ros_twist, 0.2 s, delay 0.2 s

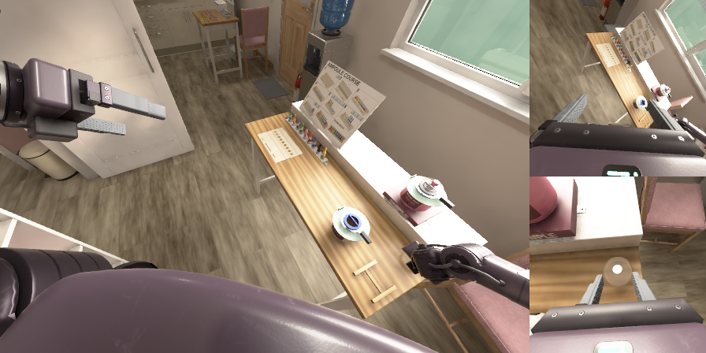R 417 -444 87, 35 -42 -84, -76 -64 1, 52. L 321 300 576, 66 -31 -69, 3 -90 43, 110. Base. Camera 126 19 769, 58 16 -80, 27 -96 0

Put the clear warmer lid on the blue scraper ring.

right_twist: {linear: {x: 0.025, y: -0.028, z: -0.061}, angular: {x: 0.00, y: 0.00, z: 0.00}}
right_gripper: {position: 0.052}
left_twist: {linear: {x: -0.001, y: 0.002, z: 0.000}, angular: {x: 0.00, y: 0.00, z: 0.00}}
left_gripper: {position: 0.110}
cmd_vel: {linear: {x: 0.000, y: 0.000}, angular: {z: 0.00}}
